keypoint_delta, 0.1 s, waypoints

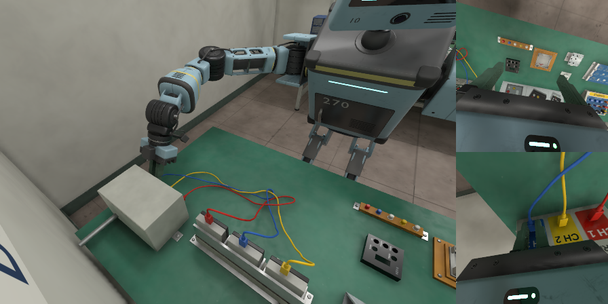R -251 488 441, -25 90 -36, 82 0 -57, 14. L 483 249 264, 0 100 0, 81 0 -58, 110. Base. Camera 536, -3 66 75, 100 4 0

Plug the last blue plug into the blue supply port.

R492500488511500493488500509 L499501499500499500500499500 B500500500
